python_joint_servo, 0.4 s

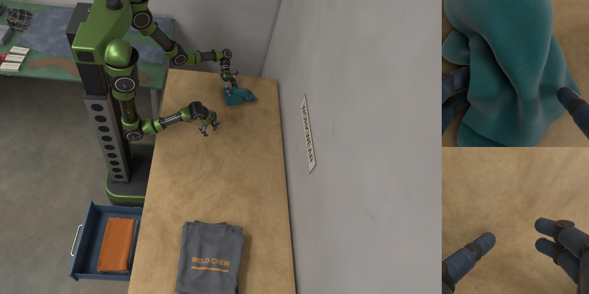R joints -11 -7 120 12 -70 159, 484 -121 934, 11 0 -99, -85 -52 -9, 40, tips 0 -29 145, 12 28 147, -12 28 146. L joints 25 28 53 57 -102 35, 638 297 846, 42 -38 -82, -39 -90 22, 88, tips 0 53 145, 12 -52 147, -12 -52 147. Torso joints 683. Base. Camera 383 -1261 2432, 9 56 -82, 99 -1 10
right.servo_j([-0.196, -0.116, 2.098, 0.216, -1.216, 2.780])
right.gripper.move(0.040)
right.move_thumb(0.000, -0.029, 0.145)
right.move_index(0.012, 0.028, 0.147)
right.move_middle(-0.012, 0.028, 0.146)
left.servo_j([0.430, 0.484, 0.919, 0.992, -1.781, 0.602])
left.gripper.move(0.088)
left.move_thumb(0.000, 0.053, 0.145)
left.move_index(0.012, -0.052, 0.147)
left.move_middle(-0.012, -0.052, 0.147)
torso.move(0.683)
base.move(0.000, 0.000, 0.000)

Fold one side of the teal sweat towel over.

right.move_thumb(0.000, -0.030, 0.145)
right.move_index(0.012, 0.028, 0.146)
left.servo_j([0.420, 0.444, 1.032, 1.010, -1.815, 0.667])
left.move_index(0.012, -0.053, 0.147)
